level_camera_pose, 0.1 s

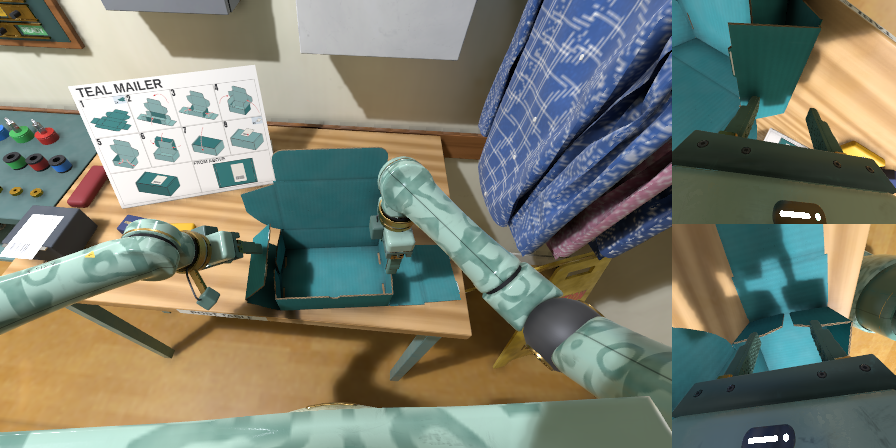R 111 567 330, 2 100 -1, 7 -1 -100, 69. L -194 552 318, 33 83 45, -91 40 -6, 66. Base. Camera 1456, 0 81 58, 100 0 0
R528642332502600499507499400069 L452638330533583545409540494066 B500500500

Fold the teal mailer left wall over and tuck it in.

R527644332501600499507499400060
